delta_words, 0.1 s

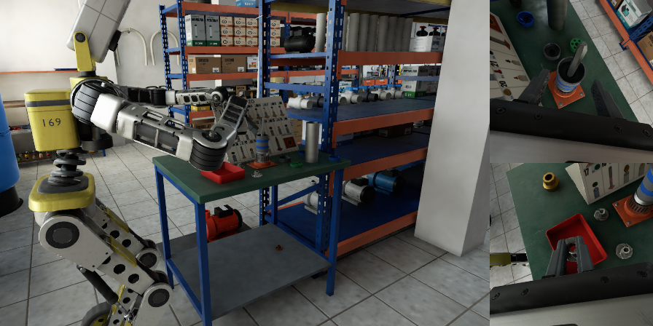R -76 275 1157, -23 71 67, 95 1 32, 15. L 39 266 1334, 71 70 -5, -8 0 -100, 68. Base. Camera 426, -1 30 95, 100 2 0

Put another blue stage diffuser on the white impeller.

R right 34 up 35 away 41 cw 11 tipright 1 close 6 L left 55 up 17 away 3 ccw 2 B500500500
